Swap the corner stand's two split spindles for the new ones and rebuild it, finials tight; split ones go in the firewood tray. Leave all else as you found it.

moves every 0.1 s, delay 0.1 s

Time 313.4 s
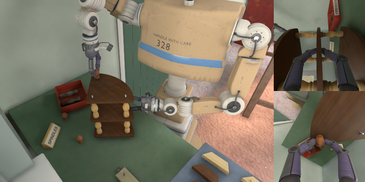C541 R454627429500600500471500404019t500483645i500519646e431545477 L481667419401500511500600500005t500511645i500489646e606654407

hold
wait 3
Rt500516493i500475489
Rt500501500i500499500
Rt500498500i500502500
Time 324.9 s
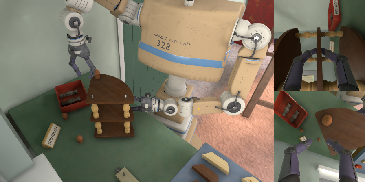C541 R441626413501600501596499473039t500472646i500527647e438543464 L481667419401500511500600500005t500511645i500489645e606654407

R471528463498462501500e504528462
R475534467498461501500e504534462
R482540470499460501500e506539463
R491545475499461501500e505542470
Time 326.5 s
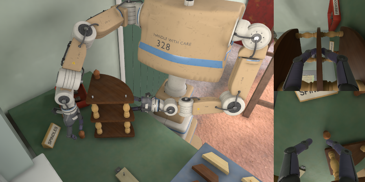C541 R432682386501600500525500597039t500472646i500527647e446587435 L481667419401500511500600500005t500511645i500489645e606654407

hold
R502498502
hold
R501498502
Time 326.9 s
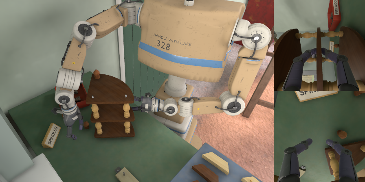C541 R433682387501600500525500597039t500472646i500527647e446587435 L481667419401500511500600500005t500511645i500489645e606654407

hold
hold
hold
R502499512500500499500
R503499523499500497500
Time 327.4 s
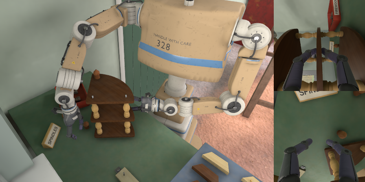C541 R433682390502600500525500597039t500472646i500527647e444586437 L481667419401500511500600500005t500511645i500489645e606654407

R503499530498500496500
R504499533498500495500
R505499534499500494500
R504501532499500494500
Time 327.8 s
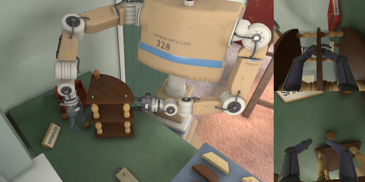C541 R434682402508600497525501597039t500472646i500527647e431584451 L481667419401500511500600500005t500511645i500489645e606654407

R504505523
R504510513500500498500
R504513506
R503515502
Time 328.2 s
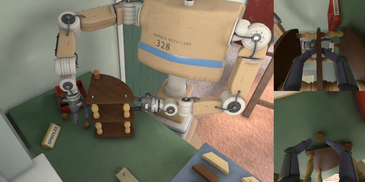C541 R435686408512599497525500597039t500472646i500527647e427587457 L481667419401500511500600500005t500511645i500489645e606654407

R503514501
R503512500
R502507500
hold
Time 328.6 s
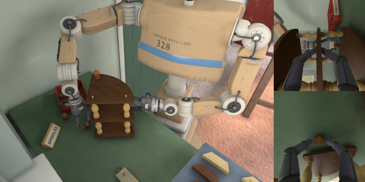C541 R435692408512599497525500597039t500472646i500527647e428590455 L481667419401500511500600500005t500511645i500489645e606654407

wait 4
R501498500
hold
hold
hold
R502498500
hold
hold
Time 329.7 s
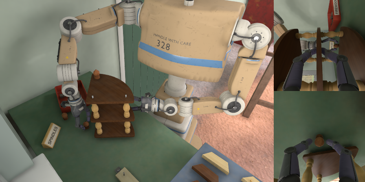C541 R436692408512599497525500597039t500472646i500527647e429590455 L481667419401500511500600500005t500511645i500489645e606654407

hold
Rt500505500i500495500
hold
Ri500495500
Rt500505500i500494500
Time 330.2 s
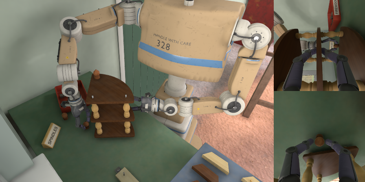C541 R436692408512599497525500597030t500477646i500523647e429590455 L481667419401500511500600500005t500511645i500489645e606654407

Ri500495500
Rt500504500i500495500
Rt500501500i500497499
R502499501t500504498i500493497
Rt500507497i500488495
Rt500508497
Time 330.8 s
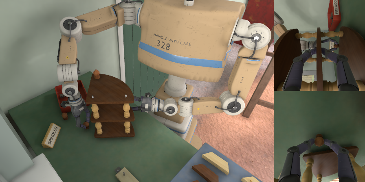C541 R436692408512599497525500597022t500480646i500519646e429590455 L481667419401500511500600500005t500511645i500489645e606654407

Ri500489497
hold
R500496500
R497493500
